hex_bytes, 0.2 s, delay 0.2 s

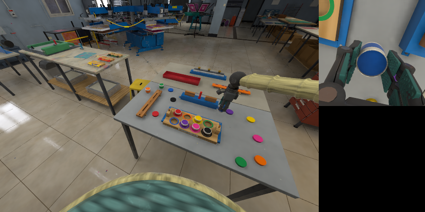R 472 569 596, 1 100 1, 43 -1 90, 47. Base. Head 14 43. Camera 679, 0 69 73, 100 0 0

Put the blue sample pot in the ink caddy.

9E46937C37FC810802A9F800800800800800
